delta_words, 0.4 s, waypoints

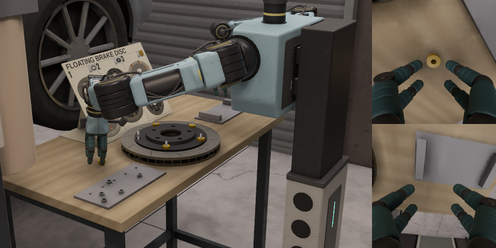R 144 577 1939, 9 99 -4, 40 0 92, 59, tips 19 -37 131, 19 38 131, -19 37 131, -19 -37 131. L -276 664 1521, -10 99 -3, 26 0 -96, 35, tips 19 25 131, 19 -26 131, -19 -26 131, -19 25 131. Base. Camera 1546, 0 35 94, 100 0 0

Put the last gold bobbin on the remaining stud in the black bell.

R right 0 close 1t500500500i500500500m500500500r500500500 L down 11 tipaway 0t500500500i500500500m500500500r500500500 B500500500
